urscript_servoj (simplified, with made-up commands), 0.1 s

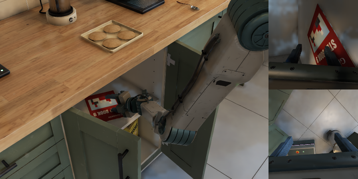R joints 46 0 66 0 -112 0, 723 -241 335, 0 0 -100, 0 -100 0, 110. L joints 8 18 53 -67 -35 14, 568 581 45, 58 71 -40, -26 -31 -92, 59. Torso joints 715. Camera -498 515 983, 78 -3 -63, -5 -100 -1
right: servoj([0.8097, -0.0007, 1.1487, -0.0015, -1.9582, 0.0006])
right: rq_move(0)
left: servoj([0.1358, 0.3083, 0.9259, -1.1761, -0.6072, 0.2506])
left: rq_move(118)
set_torso([0.715])

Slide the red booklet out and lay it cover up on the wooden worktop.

right: servoj([0.8130, -0.0023, 1.1429, -0.0038, -1.9566, 0.0009])
left: servoj([0.0043, 0.2768, 1.0841, -1.1438, -0.6633, 0.2115])
left: rq_move(114)
